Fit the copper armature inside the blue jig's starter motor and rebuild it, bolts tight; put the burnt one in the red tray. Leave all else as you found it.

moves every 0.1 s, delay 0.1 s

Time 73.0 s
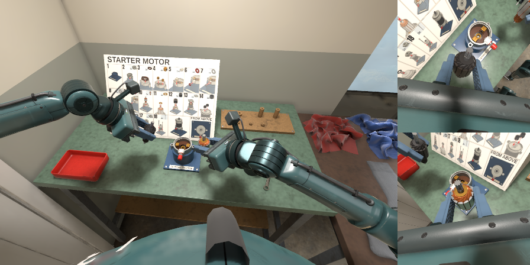C546 R502600339440551561571499570034e600588270 L461600349545584530538513408033e381551282 E506546

R489498509500496500500 L448505492493510526500
R486498512500495500500 L446508492493509527500e499490501
R486498511500494500500 L445510492494509527500e499490501
R487498511501494500500 L445512492494509527500
R487498511501494500500 L446514492493509526500
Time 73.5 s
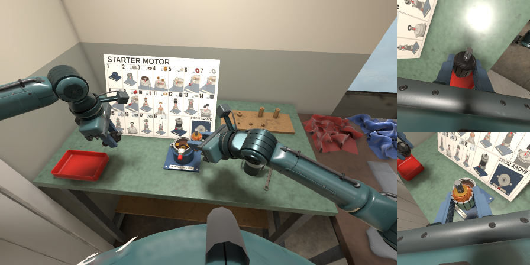C546 R495599345434551555564499577034e596585277 L430605344499599514512514402033e380544282 E506546

R487498511500494500500 L447516493493509526500
R488498509500495500500 L448516493494509525500
R493498506 L453515494495508523500
R497499502500499500500 L459513494495507521500
L471509496496505515500
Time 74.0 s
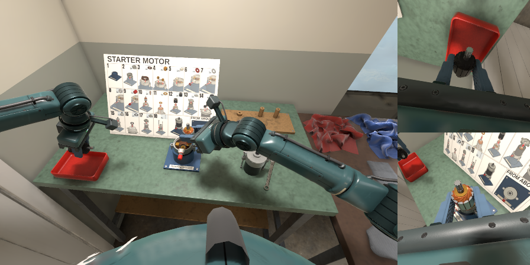C546 R490599349431551550558499581034e592582282 L406613341462592507494505400033e380546282 E506546

L481505497498503510500
L490502498499502505500
hold
hold
hold
L501499500500499501500
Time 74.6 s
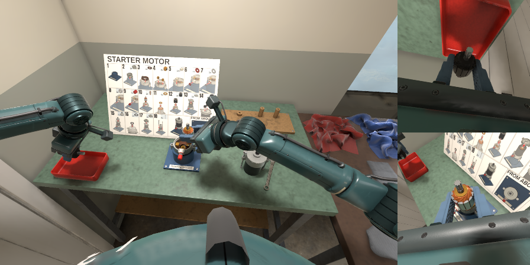C546 R490599349430552550558499582034e592582283 L399615340451587506489500401033e380547282 E506546

R499499500 L501501500
R494500504 L502511500
R488501508 L504521500
R486504509 L503525500500501500500
R490506507 L502523500
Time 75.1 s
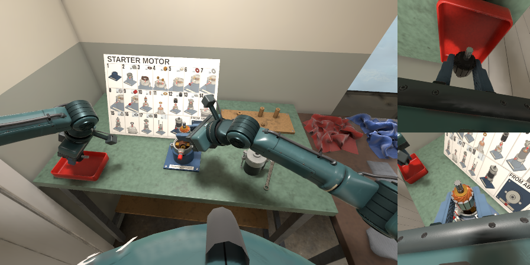C546 R487600352430552550558499582034e589582284 L400621340450586505490500401033e381549283 E506546

R495509503500500500500 L501518500
R499511500 L501515500
R500511499 L500511500e503502503
R500508500 L500509499e503499504
R500507500 L500504500e502501502
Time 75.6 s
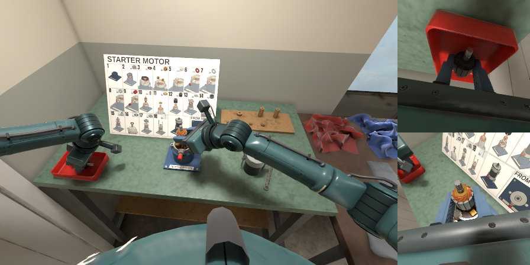C546 R485605353430552550558499582034e586584285 L400631340450587505489500401033e383553285 E506546

R501507499 Le501501501
R501506499
R501506499
R501504499
hold
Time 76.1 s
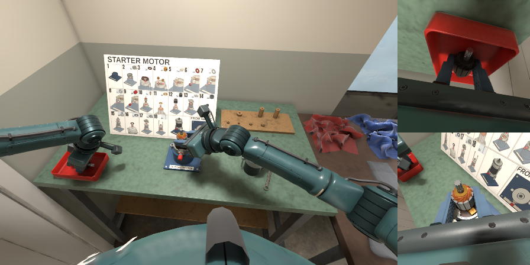C546 R485609353430551550558499582034e585585283 L400632340450586506489500401033e384553286 E506546

hold
R501500499
R501500499499500500518 L500500500500500500512
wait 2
R500500500
R501498499499500499511 L500497500
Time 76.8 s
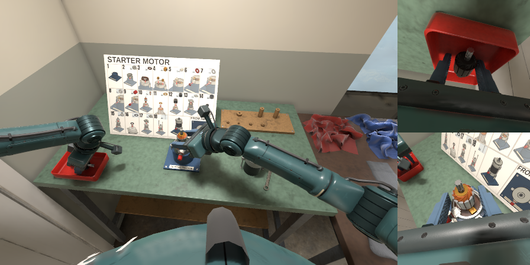C546 R485609353430551550558499582052e585585283 L400632340450586506489500401045e384553286 E506546

R510489493 L500482500
R521479487500500500511 L501465500
R531477484 L506458501500500498500
R538482484499500499505 L511460502499500496506
R547490486e543480482 L520468504498500491500
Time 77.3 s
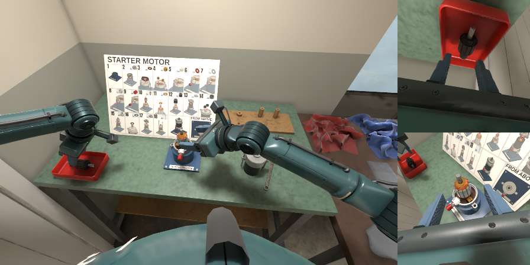C546 R495601347431552550558500581076e594582281 L402617341452588506489501401046e381548284 E506546

R555497487498500498504e547476476 L529475506498499486505
R559500487498500497500 L534479507498499485500
R559500488498499497504 L535481508498500484505
R559501488498499498500 L536481507499500484500
R558501488498500498505 L536481507499500484505
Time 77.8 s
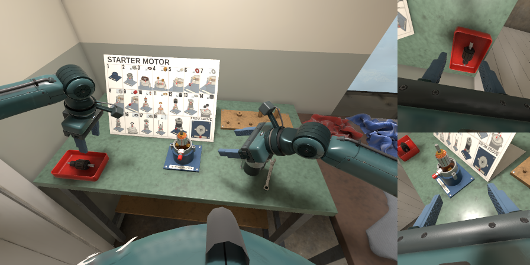C546 R525599340433557548558499582084e617570267 L418604344476597502490500401061e382545286 E506546

R558506488497500497500 L536480507498500484500
R554513488497500497500 L536480508498500484505
R541525491 L536480508498499484500e508496510
R525536494 L535479507498499485505e508495510
R512541497 L534480507498500485500
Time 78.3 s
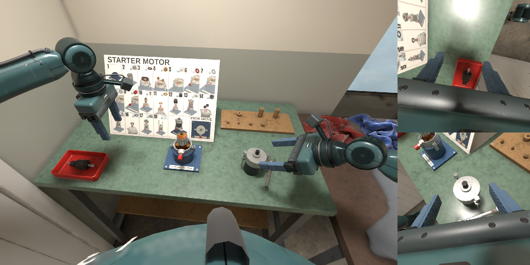C546 R553609335435561546558500581089e630560249 L440592349508600499491500400076e387543292 E506546

R504540499500500499500 L534480507499500485504
R501526500 L531482507499500486500
R500510500 L527484506499500488500
R500501500 L520488504499500491500
L513492502499500494500
